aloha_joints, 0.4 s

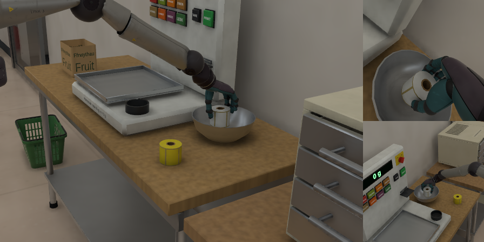R joints 54 87 -10 35 53 22 -53, 532 -623 951, 9 -8 -99, 76 -64 12, 61, tips 15 10 124, 21 86 126, 4 87 125, -12 80 121, -27 82 110. Torso joints 887. Camera -848 -797 1474, 90 20 -38, 23 -97 2
[0.936, 1.511, -0.179, 0.608, 0.917, 0.379, -0.932, 0.64, 0.015, 0.010, 0.124, 0.021, 0.086, 0.126, 0.004, 0.087, 0.125, -0.012, 0.080, 0.121, -0.027, 0.082, 0.110, 0.887]

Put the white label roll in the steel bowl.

[0.950, 1.615, -0.160, 0.511, 0.917, 0.359, -0.940, 0.49, 0.017, 0.040, 0.119, 0.020, 0.069, 0.123, 0.004, 0.077, 0.123, -0.012, 0.078, 0.122, -0.027, 0.082, 0.110, 0.887]
